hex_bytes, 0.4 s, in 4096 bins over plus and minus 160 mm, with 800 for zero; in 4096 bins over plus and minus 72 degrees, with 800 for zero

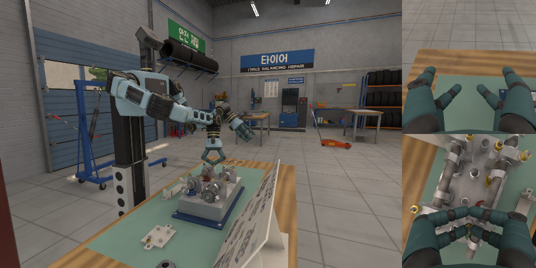R 56 316 928, -2 94 -34, -100 0 7, 0, tips 19 -7 109, 19 7 109, -19 9 111, -19 -10 110. L 273 218 1140, 66 71 -26, -38 2 -92, 112, tips 19 66 131, 19 -66 131, -19 -22 132, -19 23 131. Base. Camera 463, 0 17 99, 100 1 0

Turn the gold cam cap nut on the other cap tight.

7DA87C801713801A8BFEA8008427DA8007957C38007987B58008677B3800800800800800800000800800800800800800800800800800800800800800800
